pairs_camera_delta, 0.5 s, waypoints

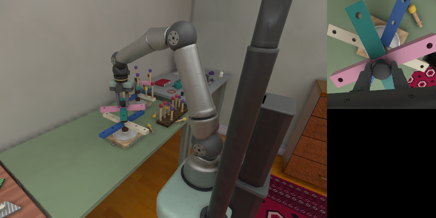R -213 -31 917, -4 89 45, 100 7 -6, 34. Base. Camera 618, 4 -89 -46

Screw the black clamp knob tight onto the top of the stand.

position x=+0 y=+1 z=+0 rotation rx=-1.8 ry=+55.3 rz=+28.3 grip=-34 | base forward=+0 left=+0 turn_left=+0.0
